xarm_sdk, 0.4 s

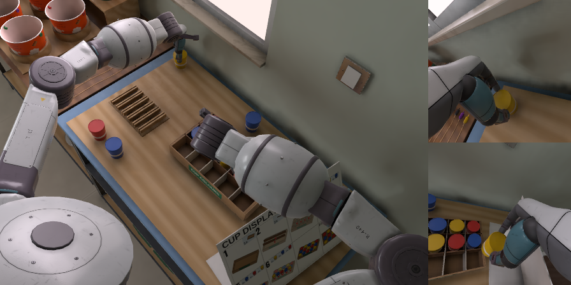R 614 -153 262, 0 0 -100, 67 -75 0, 31, tips 22 22 153, 22 92 154, 9 55 82. L 1062 359 82, 1 0 -100, -90 -44 -1, 31, tips 21 -22 153, 22 -92 154, 9 -55 81. Camera 112 -285 1169, 49 24 -84, 48 -88 2
right.set_servo_cartesian([614.1, -153.4, 261.7, -180.0, -0.2, 41.8])
right.set_gripper_position(221)
right.move_thumb(21.5, 22.2, 153.2)
right.move_index(21.9, 92.4, 154.4)
right.move_middle(8.6, 54.8, 81.7)
left.set_servo_cartesian([1061.6, 358.5, 82.3, -179.4, -0.2, -63.8])
left.set_gripper_position(222)
left.move_thumb(21.5, -21.9, 153.3)
left.move_index(21.7, -92.0, 154.2)
left.move_middle(8.8, -54.7, 81.3)

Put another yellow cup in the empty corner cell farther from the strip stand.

right.set_servo_cartesian([610.8, -149.8, 193.5, -180.0, 0.1, 23.3])
right.set_gripper_position(115)
right.move_thumb(22.3, 27.4, 152.1)
right.move_index(22.5, 87.5, 153.8)
right.move_middle(8.6, 54.4, 82.5)
left.set_servo_cartesian([1061.8, 358.4, 82.1, -179.4, -0.2, -63.8])
left.set_gripper_position(117)
left.move_thumb(21.6, -26.6, 152.5)
left.move_index(22.0, -87.2, 153.7)
left.move_middle(8.8, -54.2, 82.0)
